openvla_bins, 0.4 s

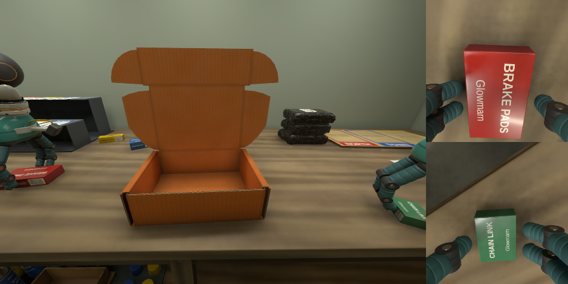R 369 115 259, 6 87 49, -88 -19 44, 50, tips 0 -34 146, 12 33 147, -12 33 147. L -466 75 361, -15 93 35, 20 37 -91, 70, tips 0 46 145, 12 -41 146, -12 -41 146. Base. Head -2 23. Camera 1054, 0 -92 -38

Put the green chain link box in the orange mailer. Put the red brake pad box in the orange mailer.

128 132 130 128 128 128 46 128 133 128 128 122 128 128 122 128 129 132 130 128 128 128 113 128 123 128 128 133 128 128 132 128 128 128 128 128 128
